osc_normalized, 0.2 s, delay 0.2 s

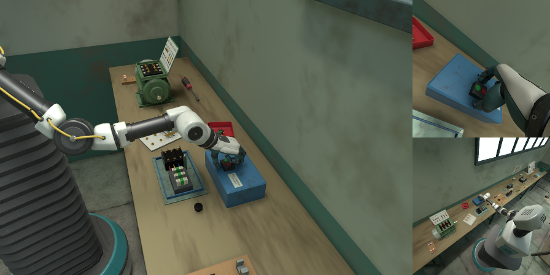R 565 -531 91, 9 -3 -100, 95 -30 10, 52, tips 15 14 125, 23 80 125, 6 80 125, -10 40 66, -21 39 60. Base. Camera 79 -1080 747, 47 65 -60, 80 -59 -1

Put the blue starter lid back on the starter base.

[0.000, 0.000, 0.000, 0.000, 0.000, 0.000, 0.14, -0.001, 0.039, 0.000, -0.001, -0.030, 0.002, -0.001, -0.031, 0.001, 0.000, 0.000, 0.000, 0.000, 0.000, 0.000, 0.000, 0.000, 0.000]
